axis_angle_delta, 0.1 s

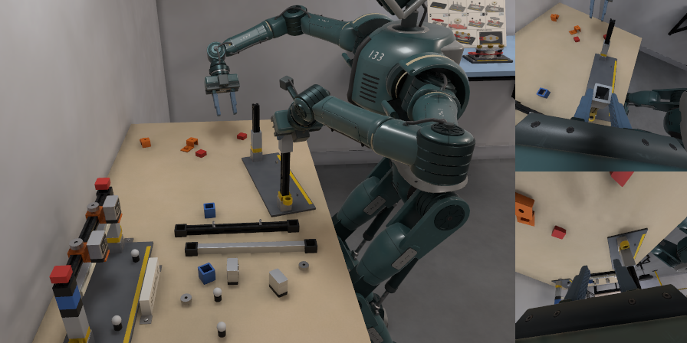R 497 -268 140, -13 64 -76, -98 -21 0, 44. L 344 121 238, 15 -72 -68, -98 -21 0, 29. Base. Camera 477 1141 734, -5 -86 -51, -100 6 -1

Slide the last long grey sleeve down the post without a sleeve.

right position: 0.0 0.0 0.0
left position: 0.0 0.0 -2.6; gripper: 0.0
